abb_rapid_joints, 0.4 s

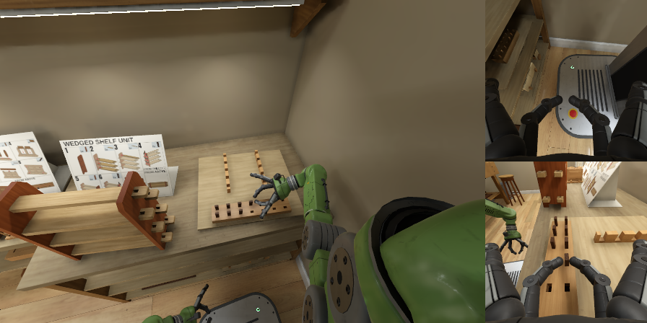R joints 33 -10 69 21 111 -135 30, 478 -203 882, 15 90 -41, 99 -17 0, 126, tips 19 -102 130, 18 101 130, -18 13 147, -18 -13 147. L joints 35 -20 7 56 63 -91 -28, 182 92 544, 0 -71 -71, -100 0 0, 126, tips 18 100 131, 18 -101 130, -18 -13 146, -18 12 146. Torso joints 712. Base. Head -18 48. Camera 106 -25 1558, 64 -21 -74, -31 -95 0
T_ROB_R: MoveAbsJ [32.7,-10.2,68.9,21.0,110.9,-134.7,30.2], vmax, fine, tool0;
T_ROB_R: g_MoveTo 126.1;
T_ROB_R: Set_thumb [18.6,-101.6,130.0];
T_ROB_R: Set_index [18.4,100.7,130.5];
T_ROB_R: Set_middle [-18.4,12.7,146.7];
T_ROB_R: Set_ring [-18.4,-12.8,146.9];
T_ROB_L: MoveAbsJ [35.5,-19.8,7.2,55.9,63.4,-91.3,-27.9], vmax, fine, tool0;
T_ROB_L: g_MoveTo 126.1;
T_ROB_L: Set_thumb [18.3,100.4,131.2];
T_ROB_L: Set_index [18.4,-101.0,130.0];
T_ROB_L: Set_middle [-18.4,-13.0,146.2];
T_ROB_L: Set_ring [-18.4,12.4,146.3];
Set_torso [712.3];
Set_base [0.0,0.0,0.0];
Set_head [-18.0,47.9];

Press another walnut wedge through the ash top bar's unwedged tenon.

T_ROB_R: MoveAbsJ [30.5,-7.1,64.1,20.3,109.2,-132.9,27.1], vmax, fine, tool0;
T_ROB_R: Set_thumb [18.6,-101.5,130.1];
T_ROB_R: Set_index [18.4,100.6,130.9];
T_ROB_R: Set_middle [-18.4,13.1,146.7];
T_ROB_R: Set_ring [-18.4,-12.7,146.9];
T_ROB_L: Set_thumb [18.3,101.2,130.6];
T_ROB_L: Set_index [18.4,-101.2,129.8];
T_ROB_L: Set_middle [-18.4,-13.5,146.3];
T_ROB_L: Set_ring [-18.4,12.5,146.4];
